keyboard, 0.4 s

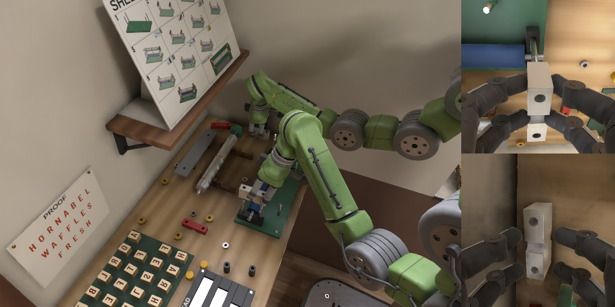R 126 803 942, 10 95 29, -29 31 -90, 27, tips 19 -22 147, 18 22 147, -18 21 147, -18 -21 147. L 92 706 549, -29 96 3, -37 -9 -92, 14, tips 19 15 146, 18 -15 146, -18 -15 145, -18 14 145. Base. Camera 1678, 1 71 71, 100 -2 0

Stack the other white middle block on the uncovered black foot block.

R> d2 f18 w6 e1 x10 thumb 0 5 0 index 0 -5 1 middle 0 -6 0 ring 0 4 0 L> f5 x14
